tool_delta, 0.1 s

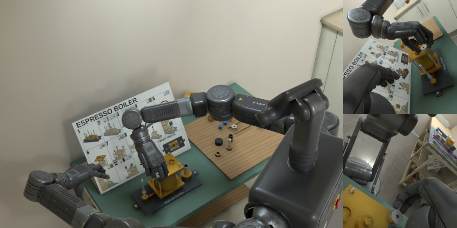R -110 1123 954, 2 100 -4, 56 -4 -83, 26, tips 15 26 124, 24 67 125, 6 67 125, -10 40 66, -21 39 60. L -319 1072 857, 19 96 21, -61 28 -74, 96, tips 15 12 123, 21 -106 124, 4 -106 125, -13 -107 122, -28 -104 102. Base. Camera 1281, -4 66 75, 100 6 0

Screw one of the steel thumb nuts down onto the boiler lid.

R498500501500500500499t499501500i500499500m500500500r500500500l500500500 L500501500500500500500 B500500500
